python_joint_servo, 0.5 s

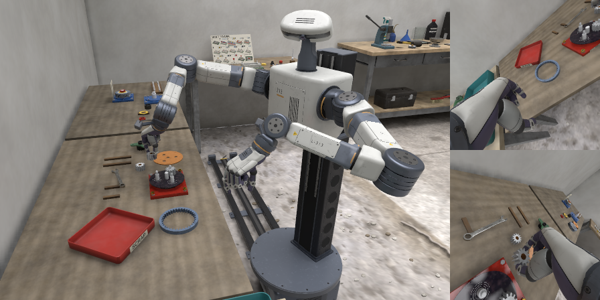R joints 104 36 -115 92 -106 99 -46, 587 -284 106, 0 0 -100, 17 -99 0, 19, tips 15 23 124, 15 69 125, 7 45 63, -10 43 56, -22 42 51. L joints 71 62 -63 125 64 -75 41, 502 202 163, 0 0 -100, -94 34 0, 33, tips 15 -14 124, 15 -79 125, 6 -44 74, -9 -40 66, -21 -39 59. Torso joints 612. Base. Camera 1007 895 705, -49 -75 -44, -83 55 -1
right.servo_j([1.809, 0.636, -2.006, 1.609, -1.851, 1.722, -0.807])
right.gripper.move(0.019)
right.move_thumb(0.015, 0.023, 0.124)
right.move_index(0.015, 0.069, 0.125)
right.move_middle(0.007, 0.045, 0.063)
right.move_ring(-0.010, 0.043, 0.056)
right.move_little(-0.022, 0.042, 0.051)
left.servo_j([1.240, 1.073, -1.095, 2.184, 1.122, -1.316, 0.723])
left.gripper.move(0.033)
left.move_thumb(0.015, -0.014, 0.124)
left.move_index(0.015, -0.079, 0.125)
left.move_middle(0.006, -0.044, 0.074)
left.move_ring(-0.009, -0.040, 0.066)
left.move_little(-0.021, -0.039, 0.059)
torso.move(0.612)
base.move(0.000, 0.000, 0.000)

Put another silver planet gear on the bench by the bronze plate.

right.servo_j([1.797, 0.841, -2.104, 1.672, -1.969, 1.595, -0.882])
right.gripper.move(0.004)
right.move_thumb(0.016, 0.037, 0.121)
right.move_index(0.017, 0.055, 0.121)
right.move_little(-0.022, 0.042, 0.052)
left.servo_j([1.241, 1.074, -1.094, 2.182, 1.125, -1.317, 0.721])
left.move_thumb(0.016, -0.013, 0.124)
left.move_little(-0.021, -0.040, 0.059)
torso.move(0.611)
